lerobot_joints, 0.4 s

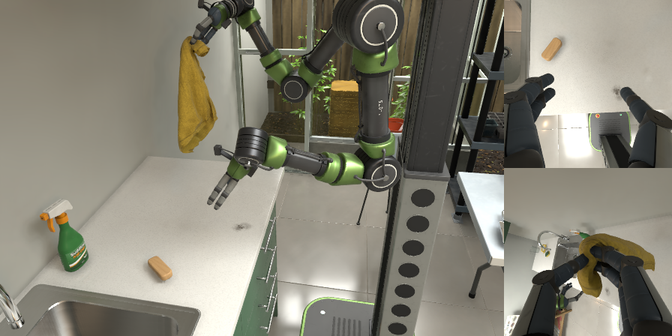R joints 8 29 121 80 -89 115, 609 -95 696, 57 58 -58, 22 -79 -57, 0, tips 0 -6 142, 12 8 144, -12 7 144. L joints 24 -15 130 50 -105 65, 433 251 363, 53 -4 -85, -12 -99 -3, 98, tips 0 58 146, 12 -57 147, -12 -57 147. Torso joints 845. Base. Camera 104 1168 994, 22 -84 -50, -97 -23 -5
{"right_j1.pos": 8.2, "right_j2.pos": 28.7, "right_j3.pos": 121.1, "right_j4.pos": 80.0, "right_j5.pos": -89.1, "right_j6.pos": 114.6, "right_grip.pos": 0, "right_thumb_x.pos": 0.0, "right_thumb_y.pos": -5.5, "right_thumb_z.pos": 141.6, "right_index_x.pos": 11.5, "right_index_y.pos": 7.7, "right_index_z.pos": 144.4, "right_middle_x.pos": -11.5, "right_middle_y.pos": 7.2, "right_middle_z.pos": 144.2, "left_j1.pos": 24.3, "left_j2.pos": -15.2, "left_j3.pos": 129.8, "left_j4.pos": 50.2, "left_j5.pos": -104.9, "left_j6.pos": 64.8, "left_grip.pos": 77, "left_thumb_x.pos": 0.0, "left_thumb_y.pos": 57.8, "left_thumb_z.pos": 145.8, "left_index_x.pos": 11.5, "left_index_y.pos": -56.9, "left_index_z.pos": 146.8, "left_middle_x.pos": -11.5, "left_middle_y.pos": -56.9, "left_middle_z.pos": 146.8, "t1.pos": 845.0, "forward.pos": 0.0, "left.pos": 0.0, "turn_left.pos": 0.0}

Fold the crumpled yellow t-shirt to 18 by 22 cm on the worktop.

{"right_j1.pos": 4.9, "right_j2.pos": 28.9, "right_j3.pos": 120.8, "right_j4.pos": 68.9, "right_j5.pos": -90.6, "right_j6.pos": 104.5, "right_grip.pos": 0, "right_thumb_x.pos": 0.0, "right_thumb_y.pos": 16.1, "right_thumb_z.pos": 128.4, "right_index_x.pos": 11.5, "right_index_y.pos": -11.0, "right_index_z.pos": 134.4, "right_middle_x.pos": -11.5, "right_middle_y.pos": -10.7, "right_middle_z.pos": 134.8, "left_j1.pos": 22.9, "left_j2.pos": -15.8, "left_j3.pos": 127.4, "left_j4.pos": 54.8, "left_j5.pos": -102.8, "left_j6.pos": 57.1, "left_grip.pos": 70, "left_thumb_x.pos": 0.0, "left_thumb_y.pos": 53.7, "left_thumb_z.pos": 145.8, "left_index_x.pos": 11.5, "left_index_y.pos": -53.8, "left_index_z.pos": 146.8, "left_middle_x.pos": -11.5, "left_middle_y.pos": -53.8, "left_middle_z.pos": 146.8, "t1.pos": 845.0, "forward.pos": 0.0, "left.pos": 0.0, "turn_left.pos": 0.0}
